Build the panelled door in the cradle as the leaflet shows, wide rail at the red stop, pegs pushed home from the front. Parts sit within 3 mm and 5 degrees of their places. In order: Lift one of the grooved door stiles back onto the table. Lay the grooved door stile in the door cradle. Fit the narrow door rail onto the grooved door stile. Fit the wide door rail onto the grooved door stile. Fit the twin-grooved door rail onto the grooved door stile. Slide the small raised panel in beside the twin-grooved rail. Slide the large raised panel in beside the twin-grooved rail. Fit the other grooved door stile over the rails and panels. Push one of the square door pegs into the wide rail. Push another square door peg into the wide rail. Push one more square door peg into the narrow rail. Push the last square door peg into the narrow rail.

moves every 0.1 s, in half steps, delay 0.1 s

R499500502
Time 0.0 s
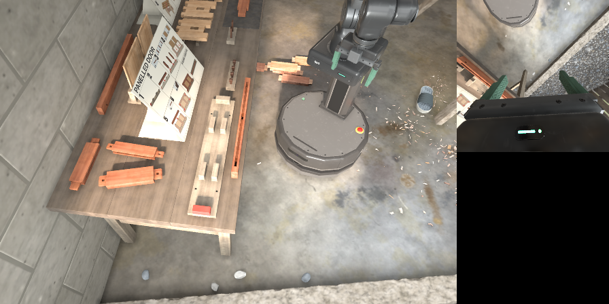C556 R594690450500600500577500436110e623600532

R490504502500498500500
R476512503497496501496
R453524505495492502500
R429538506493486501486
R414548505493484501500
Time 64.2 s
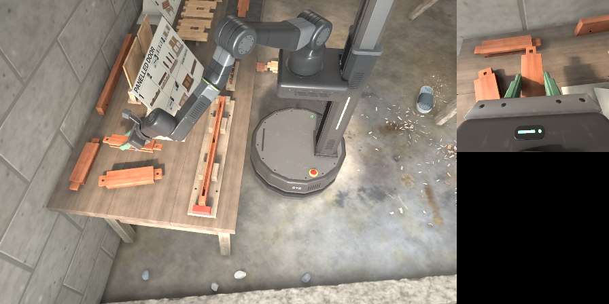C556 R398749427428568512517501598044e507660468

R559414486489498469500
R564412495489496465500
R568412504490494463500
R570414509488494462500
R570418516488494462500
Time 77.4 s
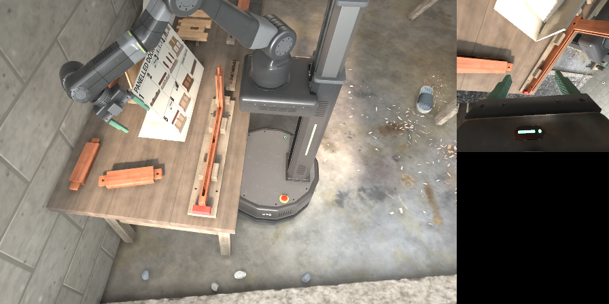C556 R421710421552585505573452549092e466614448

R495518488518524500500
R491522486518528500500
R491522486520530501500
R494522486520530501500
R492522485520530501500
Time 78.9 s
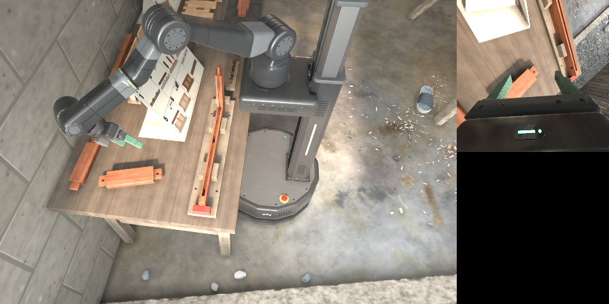C556 R414729409556583509576453455092e457635438

R496522487520530501500
R496522487520530501500
R494524486521530502500
R496524487521530502500
R495524488519530503500
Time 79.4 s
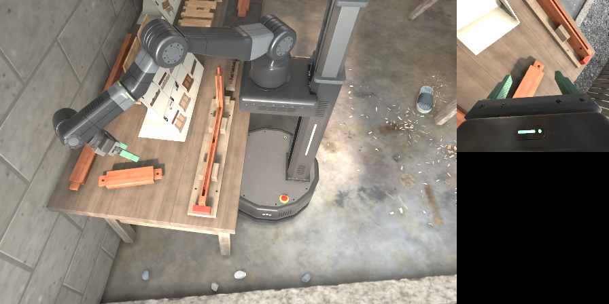C556 R412736405557582510560466428092e454644434

R495524488519532503500
R496524487521532502500
R498522487521530502500
R498524487521530504500
R497522489519530503500
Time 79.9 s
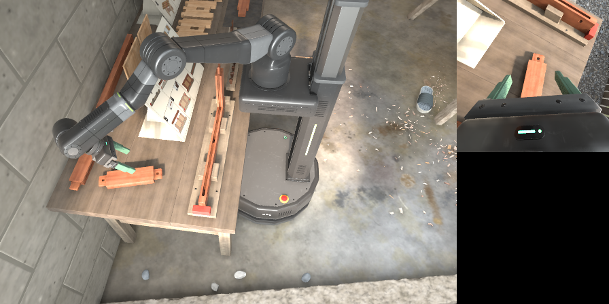C556 R411743401558581509537484409092e452652432

R497522489519528503500
R498520490517526502500
R499514493512518502500
R500508496509512500500
R501502498
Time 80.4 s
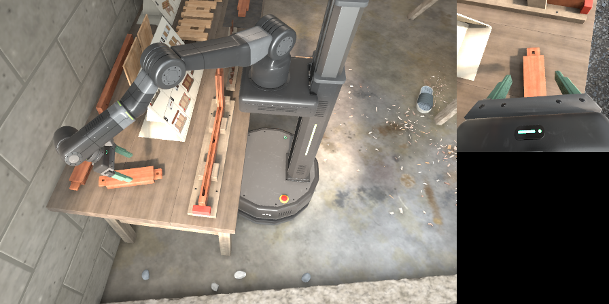C556 R409748398558581509516499401092e451659430

hold
hold
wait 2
R512506504
R522518505499500502500
R531530505
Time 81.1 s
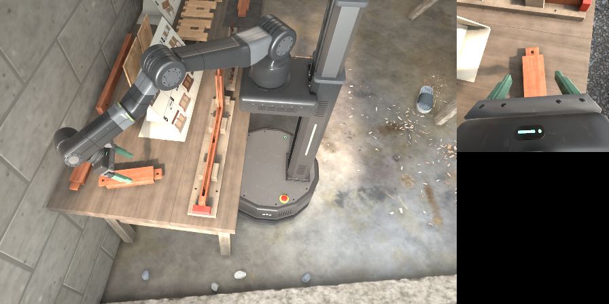C556 R410749398558581509515500401092e451660430

R534538504
R523546503
R511546501
R504538502
R503526504
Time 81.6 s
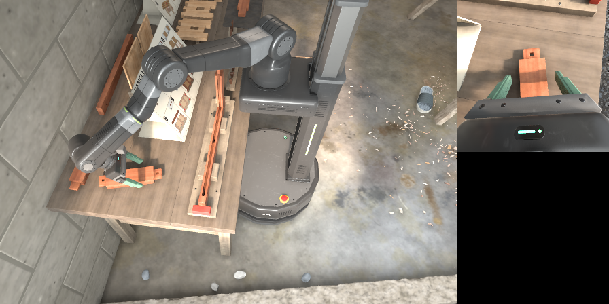C556 R416760398558581508515500401092e452661428

R501512503
hold
hold
R502496501500500500460
R502496501500500500460
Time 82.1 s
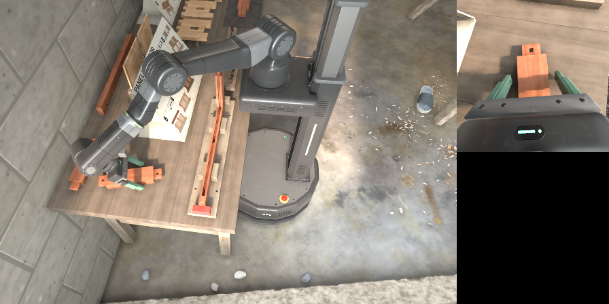C556 R416764399558581508515500401092e451664428

R502498501500500500460
hold
R504498502499500502460
R504498502499500502490
R502498501500500500490
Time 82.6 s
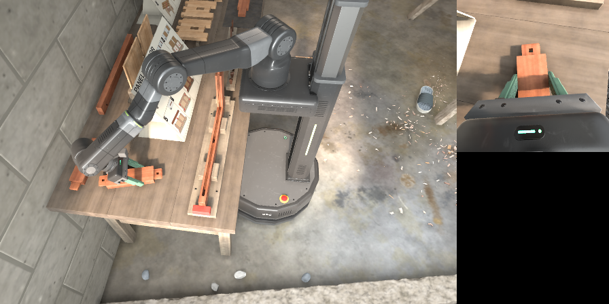C556 R416764399558581508515500401060e452664428

R502498501500500500490
hold
R501498503
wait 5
R500498500
hold
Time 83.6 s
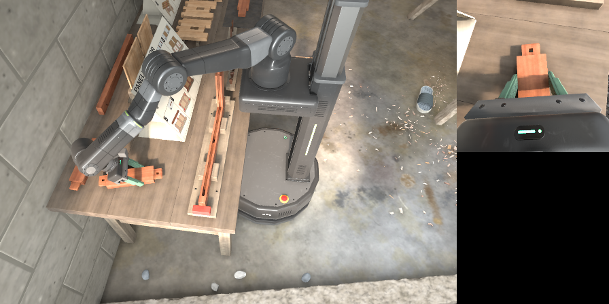C556 R416764399558581509515500401060e451664428

hold
hold
R502486501
R502472501
R502456501
R502450501
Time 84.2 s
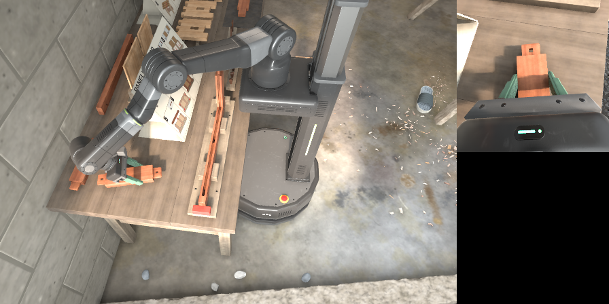C556 R416760398558581508515500401060e452662428

R502454501
R503468504
R501482503
hold
hold
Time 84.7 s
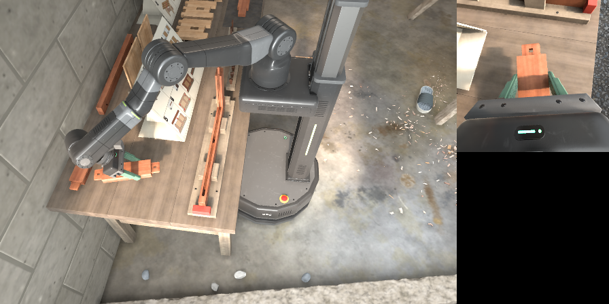C556 R416752398558581508515500401060e453656429

hold
R509492496502502505500
R517484489504502513500
R526472480506504523500
R533466472508504529500
R539460468509504534500
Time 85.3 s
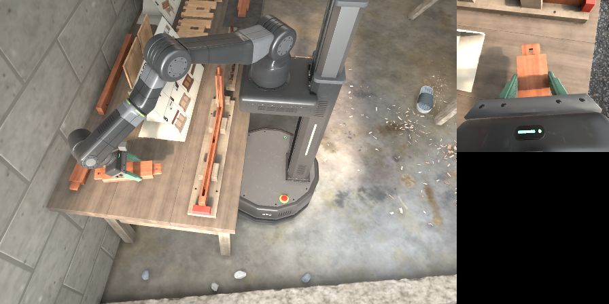C556 R419750396551586510513504401060e458648427

R543458470510504537500
R544456471510506537500
R544456471508506536500
R545458474507504538500
R547458475505504539500
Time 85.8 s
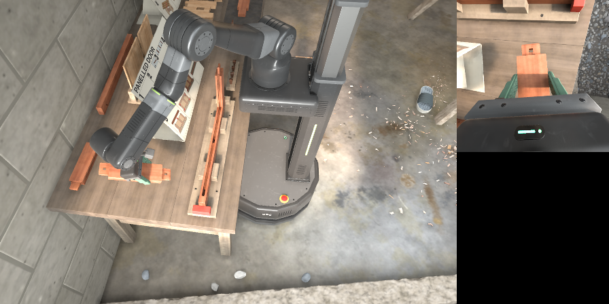C556 R429740388522596516504516401060e476627423

R549458476505504539500
R550458479505502539500
R550466481503502538500
R551472484501502537500
R553480485501502537500
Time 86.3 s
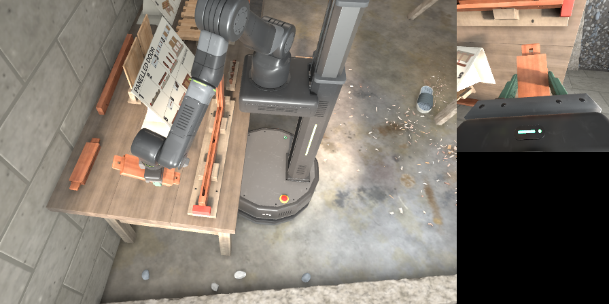C556 R442730381487597520495520402060e496613422

R552486487500502538500
R551492488498502539500
R553496489496500538500
R556500493496498538500
R554502496494498537500
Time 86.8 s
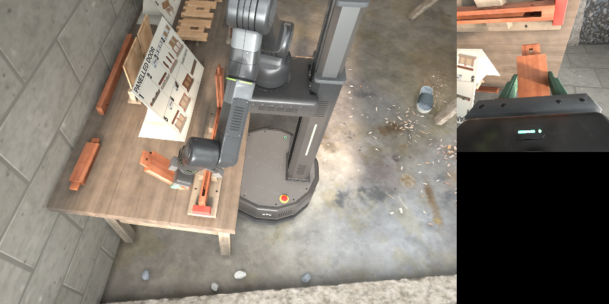C556 R456727377455587520487516402060e513608420

R555506499492498537500
R553508503492498537500
R547510504493498535500
R542512506492496532500
R529510504492496523500
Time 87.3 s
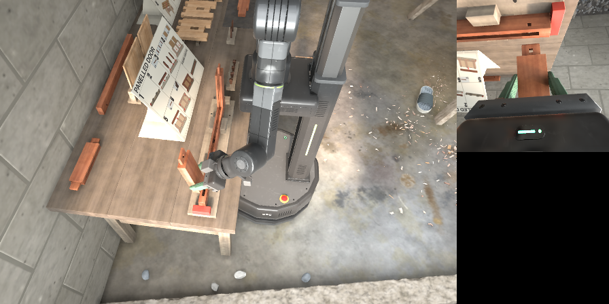C556 R470728377428568514486505401060e525611414

R519506503494498515500
R507502504
hold
hold
hold
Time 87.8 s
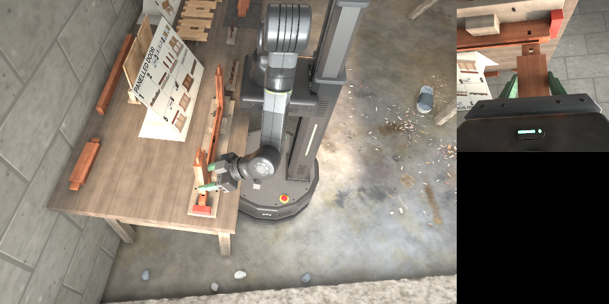C556 R475730377419558510487500401060e530615410

hold
hold
R496500503
hold
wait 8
R499502502
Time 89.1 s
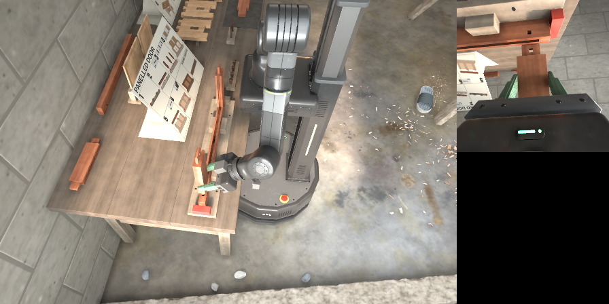C556 R474731377420559510487500401060e529615410

R498506504
R498510504
R499510502
R499510502
R499510502
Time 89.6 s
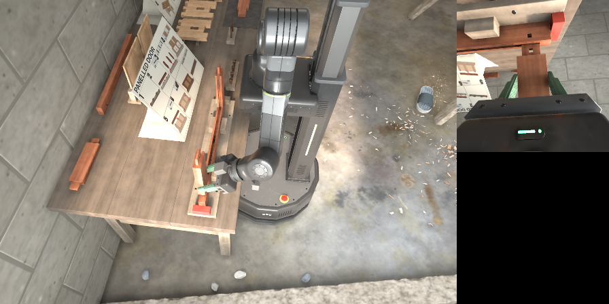C556 R474733377420558510487500401060e529616409

R501510503
R501510503
R499510502
R499510502
R499508502
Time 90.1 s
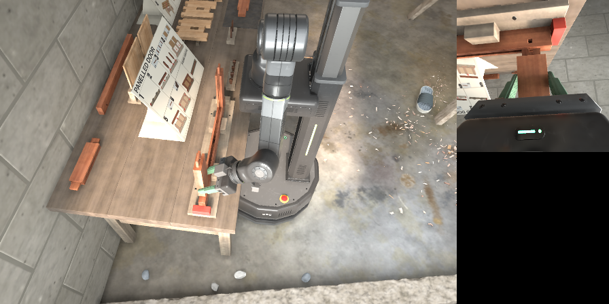C556 R474736378420558510487500401060e529619407

R499508502
R499510502
R501510503
R501510503
R499510502
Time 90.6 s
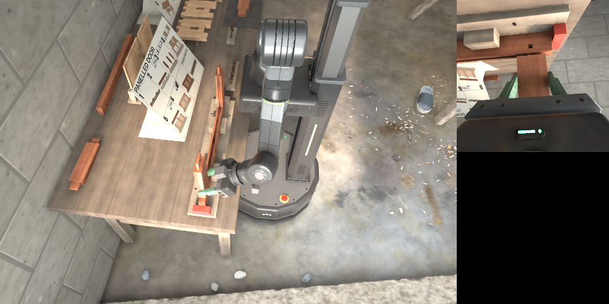C556 R474739378420558510487500401060e528621406

R499510502
R499508502
R499498502500500500500
hold
hold
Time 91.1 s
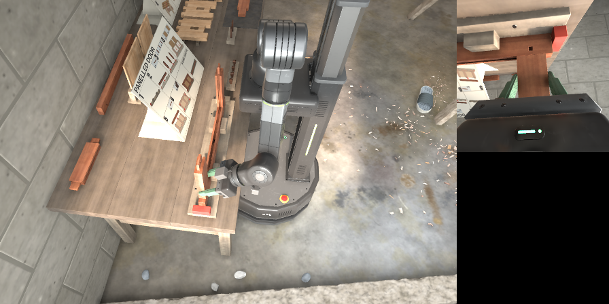C556 R474740377419558510487500401060e529622404

hold
hold
hold
R499498502500500500532
R501500503
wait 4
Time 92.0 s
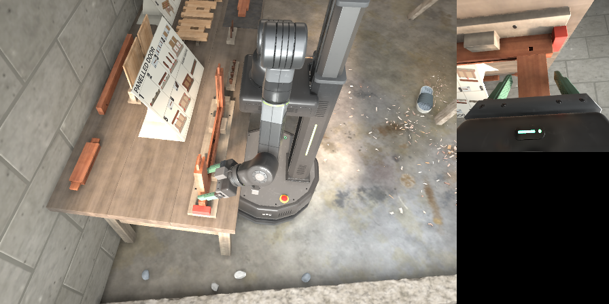C556 R474740378419558510487500401092e528622405

hold
R506492501
R521482499
R538470497498500499500
R548460494
R542446493495504493500
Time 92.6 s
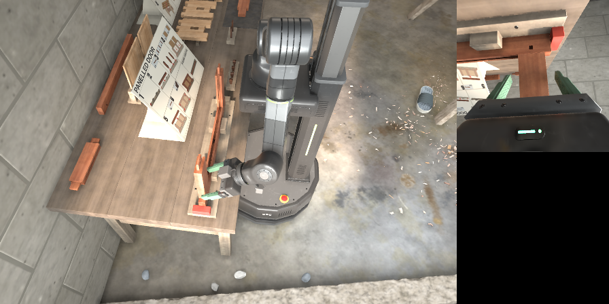C556 R478737377419558510487500401092e532619406

R525432491489510487500
R506416492484516483500
R495406493482518479500
R483404498480520478500
R474408507480522478500
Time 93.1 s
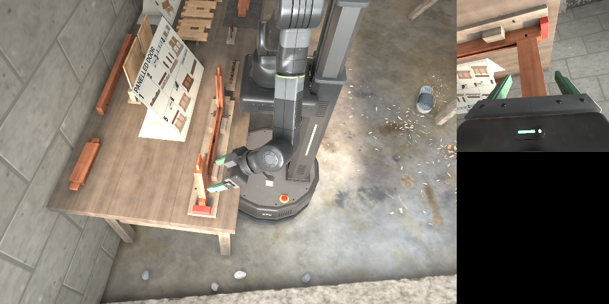C556 R484718374428569511477491403092e535604421

R462420516481522476500
R453436525481522476497
R440460529481522476500
R430480531481522476500
R422498529480522478500
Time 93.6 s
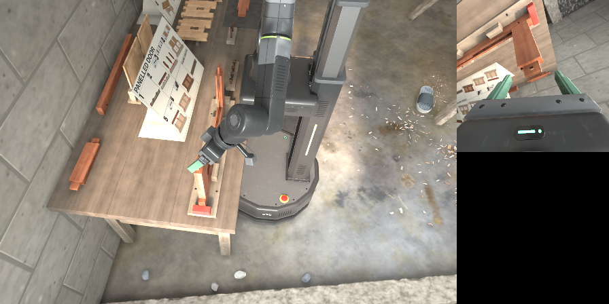C556 R474699379447584509455481413092e527591439

R416510526479522480500
R411520523479522480500
R409528523479522480500
R407534522479522480500
R407538523478522482497
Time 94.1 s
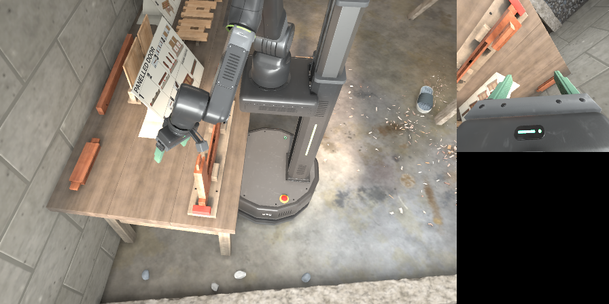C556 R451702385467594500434477428089e513591443

R407538523478524482500
R409540523477524483500
R409542523477522483500
R409542523476522485500
R408542524476522485500
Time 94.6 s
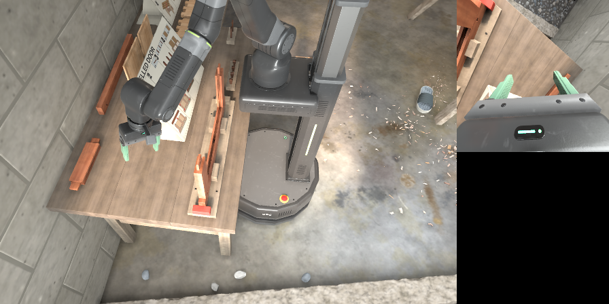C556 R426714390482597486417477449086e494598442

R408544524474522484500
R410544525474522484500
R413544524475522487500
R412544526475522487500
R412544526473524486500
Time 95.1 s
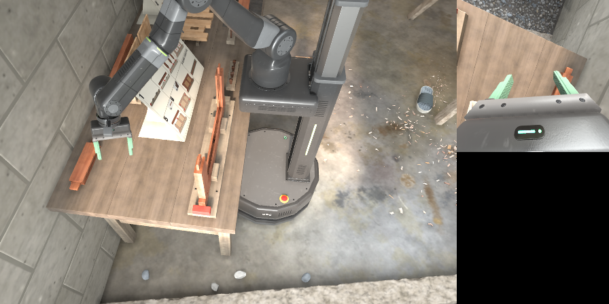C556 R401726396491594467406481472086e472611445

R413544529472524485500
R414544530472522488500
R416544531472520490500
R417544529472522490500
R421542531472522488500
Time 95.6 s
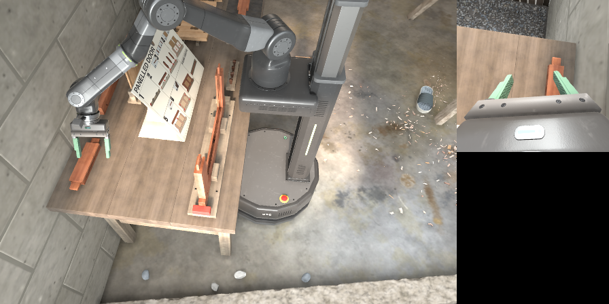C556 R377738403493584446401490496086e451629453

R428538530473518491500
R442528524479516493500
R462520516484512496500
R480510508490506497500
R493502505
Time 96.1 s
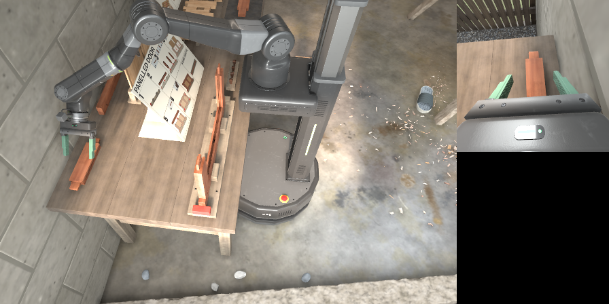C556 R360748410490572431401499513086e439647462

hold
hold
hold
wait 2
R504496500
hold
